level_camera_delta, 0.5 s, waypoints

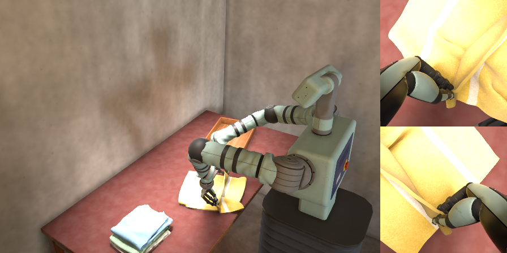R 164 1098 1419, 62 75 -23, -74 65 18, 0, tips 13 31 106, 19 41 105, 4 42 106. L 97 1103 1204, 62 75 -22, 68 -65 -34, 0, tips 11 -31 105, 17 -41 105, 5 -40 106. Base. Camera 1151, -1 50 87, 100 2 0

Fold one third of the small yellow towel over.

R530451491503500516500t502523491i497486493m500493497 L531449492510511509500t504480492i499512495m500506497 B500499500
